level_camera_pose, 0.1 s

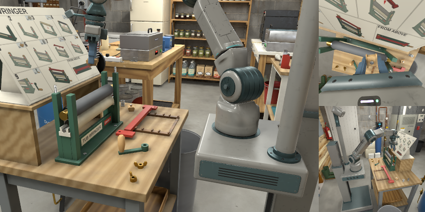R -239 168 953, -14 99 -1, -10 -1 100, 31. Base. Camera 461, 1 34 94, 100 -2 0
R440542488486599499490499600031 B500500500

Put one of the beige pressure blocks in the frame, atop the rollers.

R437542471486599500502500600026
